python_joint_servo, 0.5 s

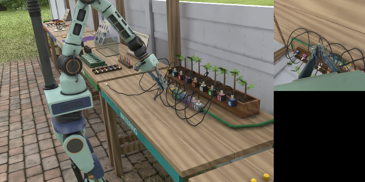R joints -10 19 -17 129 -54 13 13, 500 -122 1029, 39 -31 -87, -44 77 -47, 10. Torso joints 440. Base. Camera -160 -1485 1595, 32 87 -36, 92 -38 -9
arm.servo_j([-0.173, 0.327, -0.300, 2.251, -0.941, 0.224, 0.235])
arm.gripper.move(0.010)
torso.move(0.440)
base.move(0.000, 0.000, 0.000)

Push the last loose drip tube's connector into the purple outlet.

arm.servo_j([-0.022, 0.427, -0.220, 2.163, -0.780, -0.044, 0.323])
arm.gripper.move(0.000)
